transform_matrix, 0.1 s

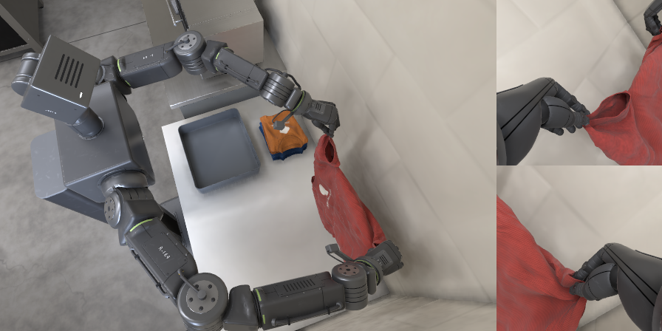R 618 -542 457, 35 4 -94, 93 10 35, 0, tips 11 34 105, 18 42 105, 1 41 106, -10 38 102, -23 40 92. L 637 -215 527, 32 -25 -92, -71 58 -40, 0, tips 14 -38 105, 19 -45 106, 2 -39 106, -10 -38 102, -23 -40 91. Base. Camera 309 -500 1208, 11 38 -92, 92 -38 -5
right matrix: -0.108 0.932 0.345 0.618 0.994 0.101 0.038 -0.542 0.000 0.347 -0.938 0.457; gripper: 0.000; thumb: 0.011 0.034 0.105; index: 0.018 0.042 0.105; middle: 0.001 0.041 0.106; ring: -0.010 0.038 0.102; little: -0.023 0.040 0.092
left matrix: -0.629 -0.710 0.317 0.637 -0.777 0.578 -0.248 -0.215 -0.007 -0.403 -0.915 0.527; gripper: 0.000; thumb: 0.014 -0.038 0.105; index: 0.019 -0.045 0.106; middle: 0.002 -0.039 0.106; ring: -0.010 -0.038 0.102; little: -0.023 -0.040 0.091
base: 0.000 0.000 0.000

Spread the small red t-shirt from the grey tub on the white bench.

right matrix: -0.108 0.932 0.345 0.618 0.994 0.102 0.037 -0.542 0.000 0.347 -0.938 0.457; thumb: 0.015 0.059 0.093; index: 0.016 0.027 0.098; middle: 0.004 0.032 0.102; ring: -0.010 0.039 0.102
left matrix: -0.628 -0.710 0.318 0.637 -0.778 0.578 -0.247 -0.215 -0.008 -0.403 -0.915 0.527; thumb: 0.016 -0.064 0.093; index: 0.016 -0.028 0.099; middle: 0.004 -0.032 0.102; little: -0.023 -0.041 0.091
